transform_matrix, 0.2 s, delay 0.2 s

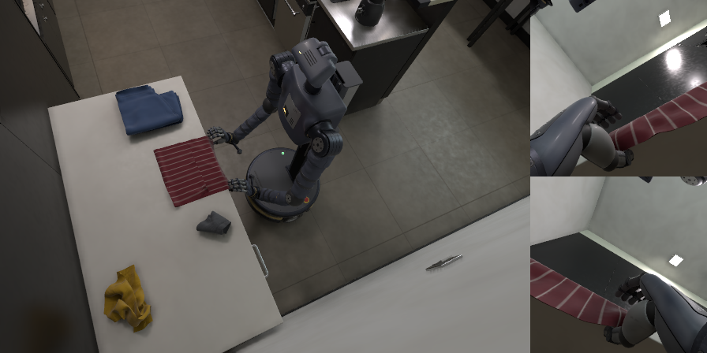R 457 -179 762, 96 18 23, -23 0 97, 53, tips 15 13 124, 21 81 126, 4 82 125, -13 82 122, -27 84 109. L 454 106 760, 96 -17 22, 22 0 -98, 56, tips 15 -13 124, 21 -84 126, 4 -84 126, -12 -81 121, -28 -82 109. Base. Camera 682 687 2252, -26 -34 -90, -91 39 11
right matrix: -0.174 -0.232 0.957 0.457 0.984 -0.005 0.178 -0.179 -0.037 0.973 0.229 0.762; gripper: 0.053; thumb: 0.015 0.013 0.124; index: 0.021 0.081 0.126; middle: 0.004 0.082 0.125; ring: -0.013 0.082 0.122; little: -0.027 0.084 0.109
left matrix: -0.165 0.219 0.962 0.454 -0.986 -0.003 -0.169 0.106 -0.034 -0.976 0.216 0.760; gripper: 0.056; thumb: 0.015 -0.013 0.124; index: 0.021 -0.084 0.126; middle: 0.004 -0.084 0.126; ring: -0.012 -0.081 0.121; little: -0.028 -0.082 0.109
base: 0.000 0.000 0.000

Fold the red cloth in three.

right matrix: -0.175 -0.209 0.962 0.437 0.984 -0.004 0.178 -0.179 -0.033 0.978 0.206 0.768; gripper: 0.034; thumb: 0.015 0.019 0.124; index: 0.021 0.075 0.126; middle: 0.004 0.075 0.125; ring: -0.013 0.075 0.122; little: -0.028 0.077 0.109
left matrix: -0.166 0.203 0.965 0.434 -0.986 -0.003 -0.169 0.106 -0.031 -0.979 0.201 0.766; gripper: 0.042; thumb: 0.015 -0.019 0.124; index: 0.021 -0.076 0.126; middle: 0.004 -0.076 0.125; ring: -0.012 -0.076 0.121; little: -0.028 -0.077 0.109
